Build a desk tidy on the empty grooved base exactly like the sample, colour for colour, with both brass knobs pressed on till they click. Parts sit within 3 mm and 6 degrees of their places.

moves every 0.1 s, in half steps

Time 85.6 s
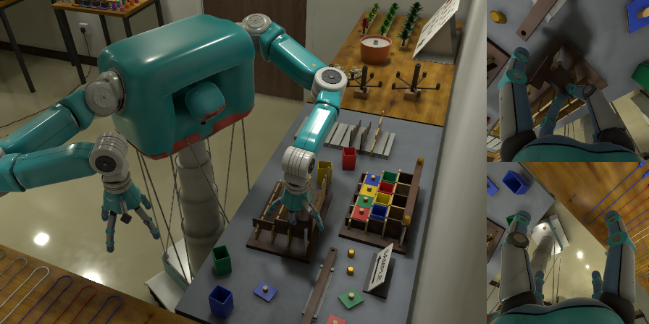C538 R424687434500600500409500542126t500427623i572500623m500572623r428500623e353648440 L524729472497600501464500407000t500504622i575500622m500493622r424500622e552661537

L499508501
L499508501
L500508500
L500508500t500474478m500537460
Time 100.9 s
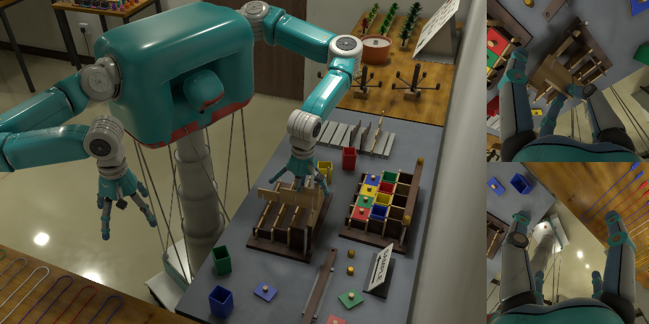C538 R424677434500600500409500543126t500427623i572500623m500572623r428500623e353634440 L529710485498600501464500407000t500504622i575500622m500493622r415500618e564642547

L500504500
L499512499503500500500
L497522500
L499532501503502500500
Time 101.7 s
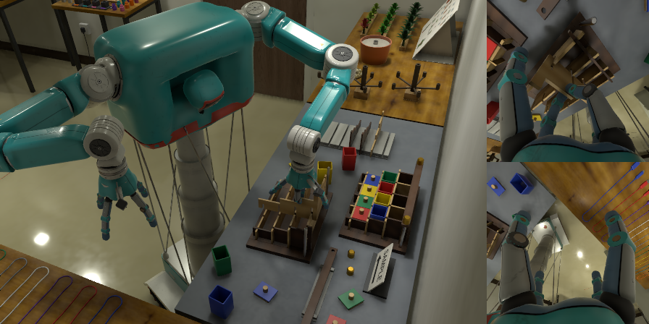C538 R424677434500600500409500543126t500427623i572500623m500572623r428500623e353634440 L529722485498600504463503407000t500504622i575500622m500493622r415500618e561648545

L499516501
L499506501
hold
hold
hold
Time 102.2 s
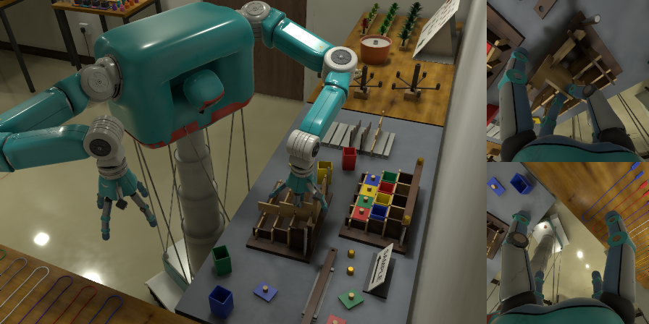C538 R424677434500600500409500543126t500427623i572500623m500572623r428500623e353634440 L529724485499600503463503407000t500504622i575500622m500493622r415500618e561650545

L500502503
L500506503501498501500
L499508501
L499508501500500500500
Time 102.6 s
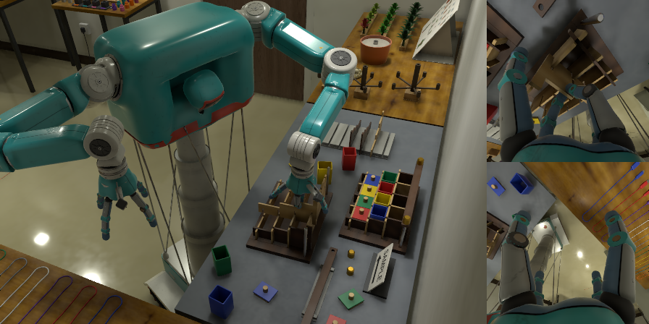C538 R424677434500600500409500543126t500427623i572500623m500572623r428500623e353634440 L529726485498600504464503407000t500504622i575500622m500493622r415500618e560651545

L499508501
L499508501
L499508501
L500508500
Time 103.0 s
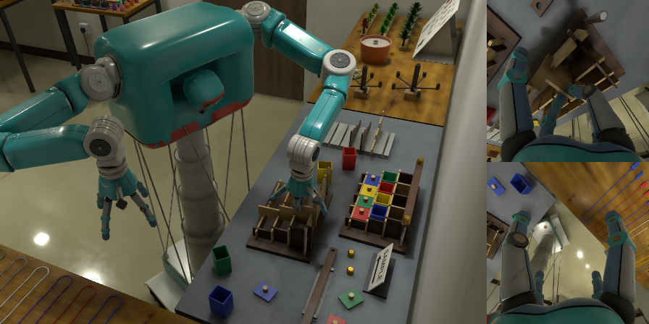C538 R424677434500600500409500543126t500427623i572500623m500572623r428500623e353634440 L528728485498600504464503407000t500504622i575500622m500493622r415500618e560652545

L500508500
L500508503
L500508503
L499508501
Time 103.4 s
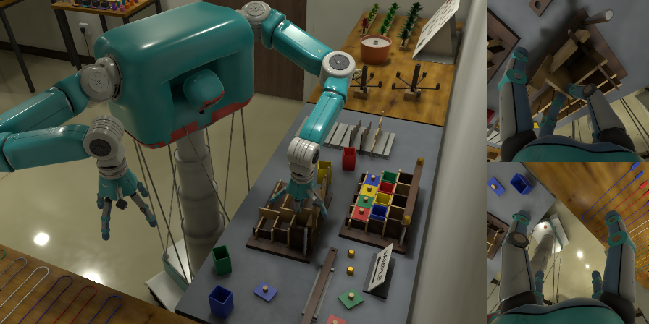C538 R424677434500600500409500543126t500427623i572500623m500572623r428500623e353634440 L529730485498600504464503407000t500504622i575500622m500493622r415500618e559653545

L499508501
L500508500m500538458
L500508500
L499506501
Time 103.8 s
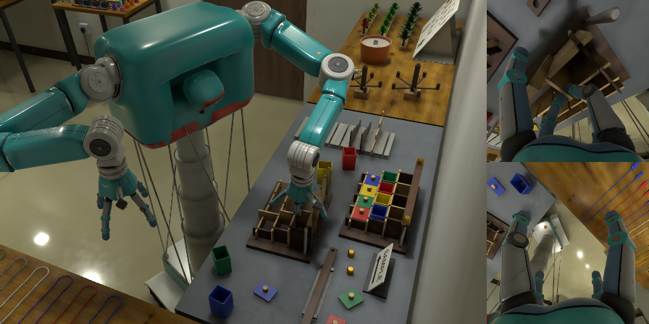C538 R424677434500600500409500543126t500427623i572500623m500572623r428500623e353634440 L529733485498600504464503407000t500504622i575500622m500493622r415500618e558655545

L499506501
L500508500
L500508500
L499508501
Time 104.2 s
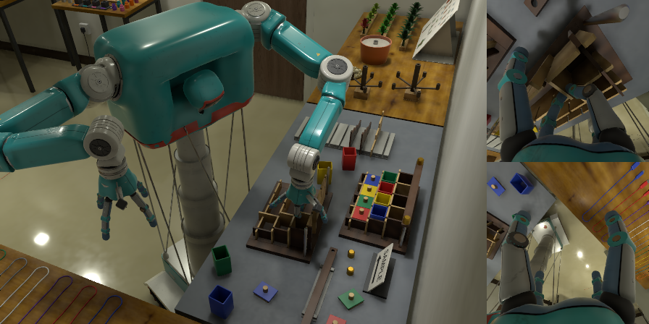C538 R424677434500600500409500543126t500427623i572500623m500572623r428500623e353634440 L529735485498600504464503407000t500504622i575500622m500493622r415500618e558656544

L499508501
L499508501
L499508501
L499508501t500480485m500532470
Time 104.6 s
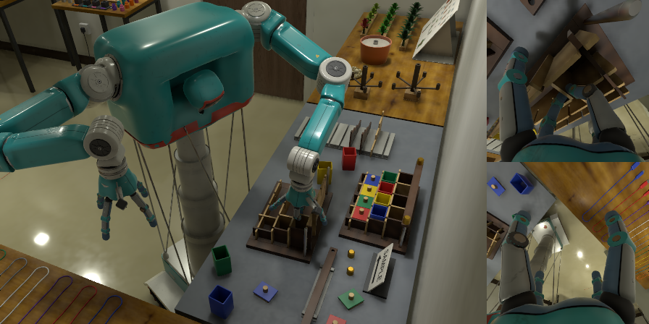C538 R424677434500600500409500542126t500427623i572500623m500572623r428500623e353634440 L529738485498600504464503407000t500504622i575500622m500493622r415500618e557658544

Lt500493496m500513492
Lt500501500m500499500
Lt500502500m500498500
Lt500503500m500497500
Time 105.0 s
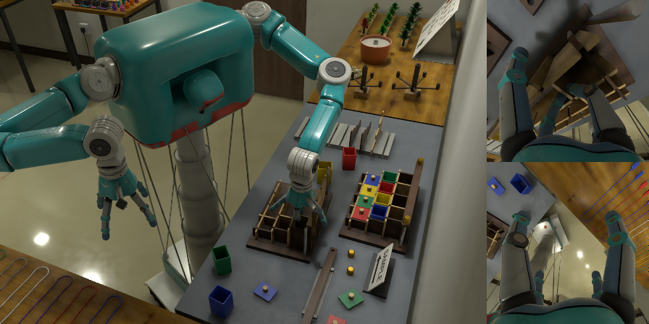C538 R424677434500600500409500543126t500427623i572500623m500572623r428500623e353634440 L529738485498600504464503407003t500507623i575500622m500491623r415500618e557658544

Lt500503500m500497500
hold
Lt500503500i505500498m500499500r497500498
Lt500503500i512500494m500499500r494500496
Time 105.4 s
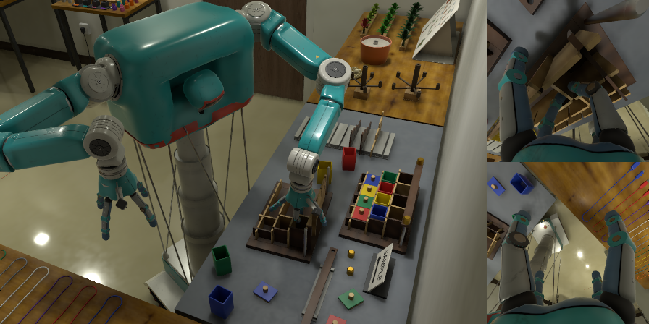C538 R424677434500600500409500543126t500427623i572500623m500572623r428500623e353634440 L529738485498600504464503407008t500510623i576500622m500488623r415500617e557658544

Lt500503500i514500491
Li513500491r496500497
Lr497500497
Li506500495m500499501r497500497
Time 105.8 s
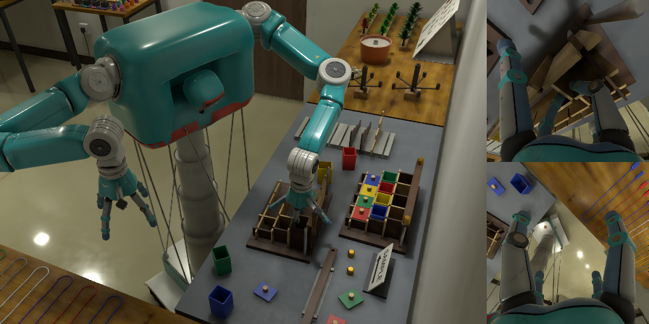C538 R424677434500600500409500543126t500427623i572500623m500572623r428500623e353634440 L529738485498600504464503407011t500512623i589500615m500488623r410500614e557658544

Lr497500497
Lr496500497
Lt500502501i503500498m500498500
L501492501
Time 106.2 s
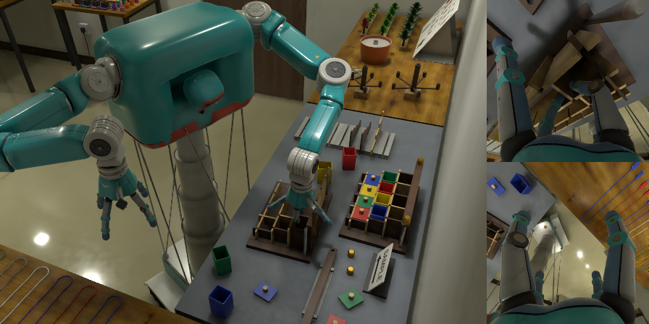C538 R424677434500600500409500543126t500427623i572500623m500572623r428500623e353634440 L529738485498600504464503407014t500513623i592500613m500486623r408500613e557658544

L501486501t500503501i503500497m500497500r497500497
L499474501i504500496m500498500r497500497
L500464503t500502500r497500497
L504456510500504500500r496500496
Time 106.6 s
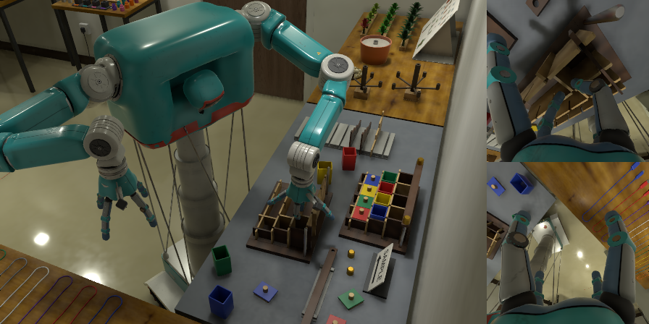C538 R424677434500600500409500542126t500427623i572500623m500572623r428500623e353634440 L529733485498600504464503407018t500516624i595500609m500484623r408500612e558655545

L512454522500510500500
L524458545500520500500
L536464567500528500500
L548470586500536500500
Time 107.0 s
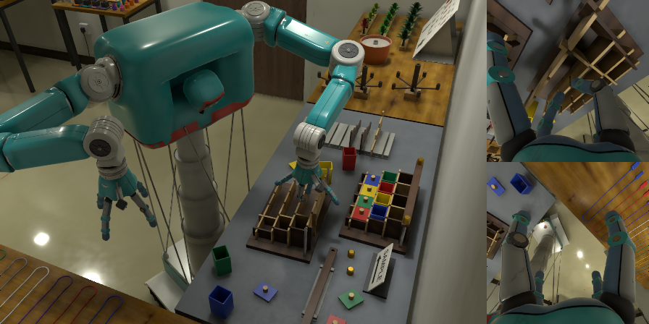C538 R424677434500600500409500542126t500427623i572500623m500572623r428500623e353634440 L535724496499600503448502414019t500516623i596500608m500484623r408500612e567649553

L553476595500540500500
L554480599500542500500
L554480602500542500500e543460599
L554484602500542500500e534458601
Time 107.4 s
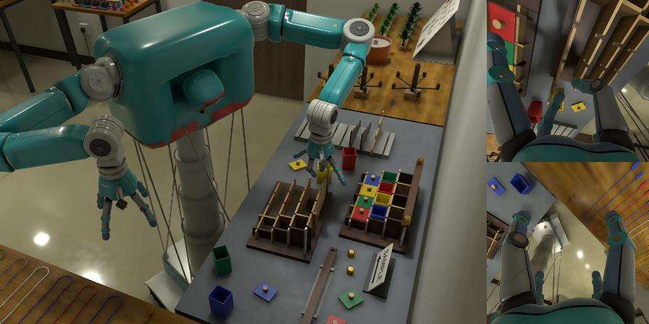C538 R424677434500600500409500543126t500427623i572500623m500572623r428500623e353634440 L547720518501600503424502435019t500516623i596500608m500484623r408500612e578641573

L555488601500542500500
L555496604501544501500
L555502601499544501500
L557508602499544501500
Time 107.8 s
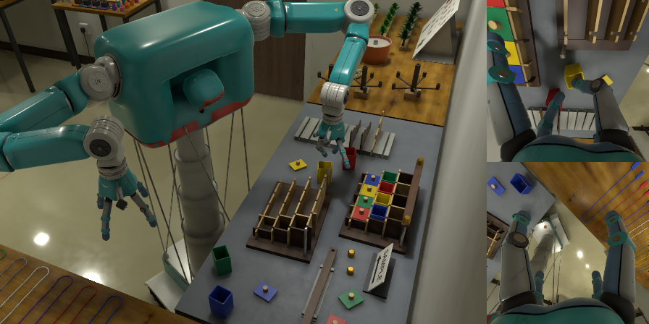C538 R424677434500600501409500542126t500427623i572500623m500572623r428500623e353634440 L558720537501600502409502459019t500516623i596500608m500484623r408500612e581634596

L555508601500542500500
L554510602500542500500
L554510602500544500500
L555510601500544500500
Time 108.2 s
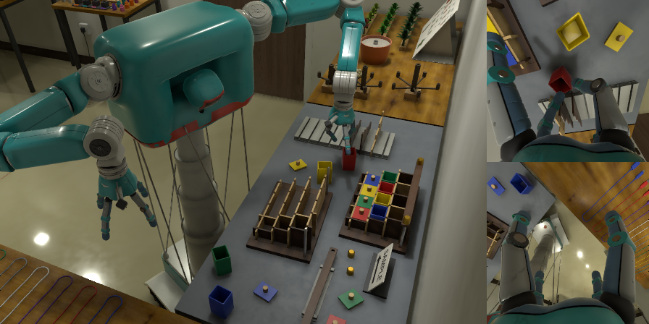C538 R424677434500600500409500543126t500427623i572500623m500572623r428500623e353633440 L572723562502600501400502494019t500516623i596500608m500484623r408500612e578627618

L555510601501542501500
L557512602500544503500
L554512599499544501500
L550510592500540500500
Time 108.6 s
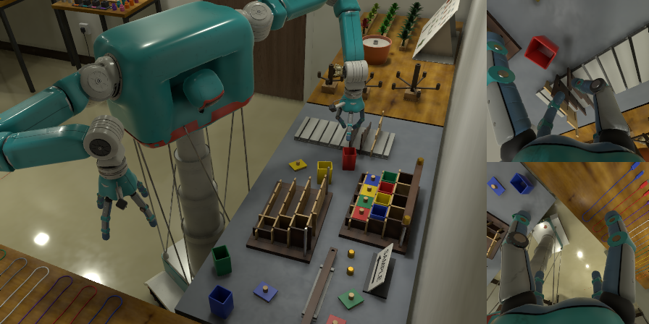C538 R424677434500600500409500542126t500427623i572500623m500572623r428500623e353633440 L584726584501600500403501526019t500516623i596500608m500484623r408500612e572621632

L542510580500534500500
L532508557500526500500
L521506535500516500500
L508502517
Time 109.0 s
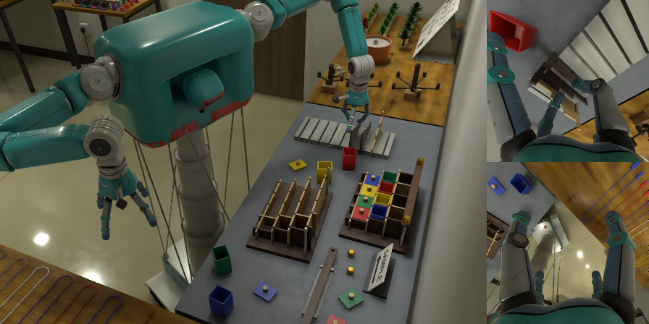C538 R424677434500600500409500543126t500427623i572500623m500572623r428500623e353633440 L590728594501600500409501541019t500516623i596500608m500484623r408500612e569619637

L501498507500502500500
hold
L500498500
L499500499
L500506497501500501500
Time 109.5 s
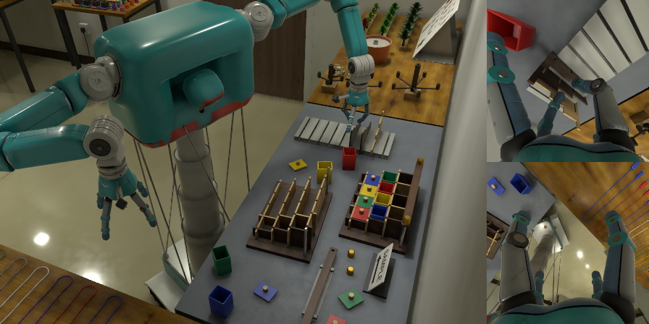C538 R424677434500600500409500543126t500427623i572500623m500572623r428500623e353633440 L590728595501600500409501542019t500516623i596500608m500484623r408500612e568619637

L503516497503498506500
L507528496503498506500e518520473
L507536496503498506500
L504534496501500504500
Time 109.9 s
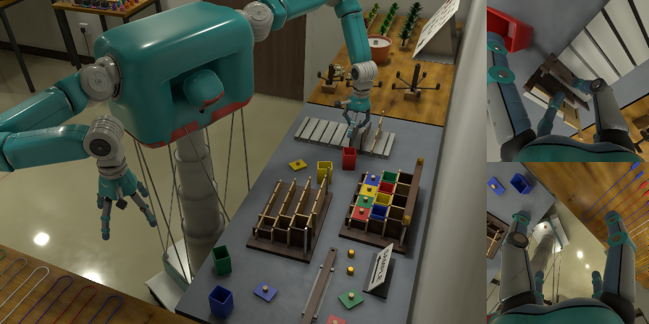C538 R424677434500600500409500542126t500427623i572500623m500572623r428500623e353634440 L591734594497600501409496541019t500516623i596500608m500484623r408500612e572623632

L500530500
L499520501
L500512503
hold
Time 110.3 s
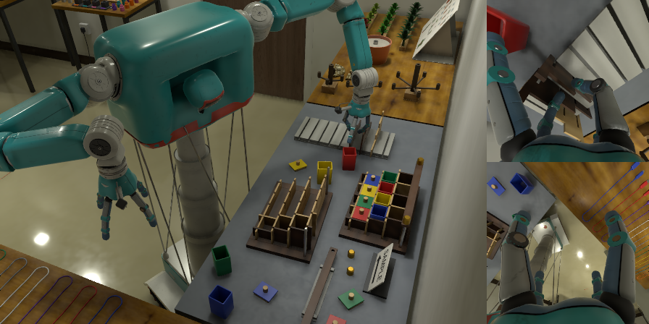C538 R424677434500600500409500543126t500427623i572500623m500572623r428500623e353634440 L592739594496600502409496541019t500516623i596500608m500484623r408500612e573627630

hold
Lt500495500m500505500
Lt500494500
Lt500494500m500506500
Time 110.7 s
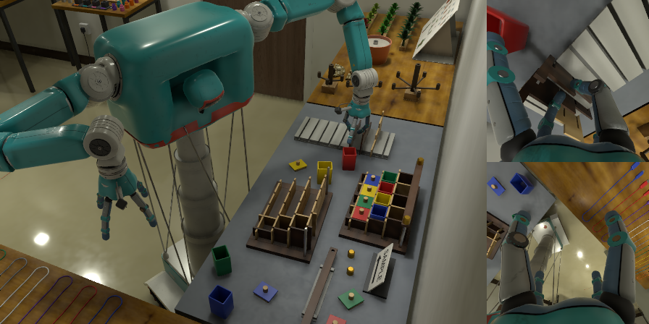C538 R424677434500600500409500543126t500427623i572500623m500572623r428500623e353634440 L592740594496600502409496541013t500513624i596500608m500487624r408500612e573627630

Lt500494500m500506500
Lt500494500m500506500
Lt500494500m500506500
Lt500497499m500503499
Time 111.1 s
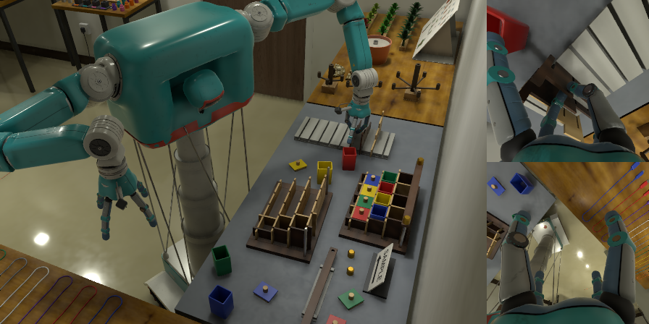C538 R424677434500600500409500543126t500427623i572500623m500572623r428500623e353634440 L592740594496600502409496541002t500507624i596500608m500491625r408500612e573627630

Lt500488491i499500502m500519487r497500497
Lt500477481i497500503m500533470r499500500
Lt500471473i495500504m500540457r502500502
Li495500504m500538459r504500503
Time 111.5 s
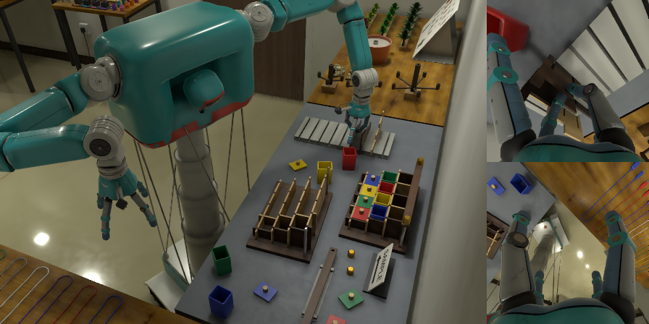C538 R424677434500600500409500543126t500427623i572500623m500572623r428500623e353634440 L592740594496600502409496541000t500505622i594500611m500494623r408500613e573627630

Lt500472475i495500504r505500504
L500492500t500473476i495500504r505500504
L500484500i494500504r504500503
L499472499
